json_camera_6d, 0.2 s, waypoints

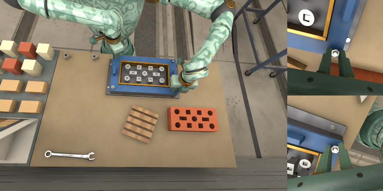R -146 -211 701, -11 31 94, -52 -83 22, 16. L 161 -27 672, -11 32 94, 99 3 10, 16. Base. Camera 691, 10 -32 -94
{"right": {"position": [-0.146, -0.211, 0.701], "rotation": [-0.848, 0.467, -0.250, -0.519, -0.827, 0.216], "gripper": 0.016}, "left": {"position": [0.161, -0.027, 0.672], "rotation": [-0.002, -0.947, 0.323, 0.994, 0.033, 0.105], "gripper": 0.016}, "base": [0.000, 0.000, 0.000]}

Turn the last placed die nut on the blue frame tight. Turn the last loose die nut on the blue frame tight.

{"right": {"position": [-0.145, -0.210, 0.701], "rotation": [-0.992, 0.041, -0.122, -0.077, -0.949, 0.306], "gripper": 0.010}, "left": {"position": [0.162, -0.027, 0.672], "rotation": [0.450, -0.829, 0.333, 0.887, 0.459, -0.056], "gripper": 0.010}, "base": [0.000, 0.000, 0.000]}
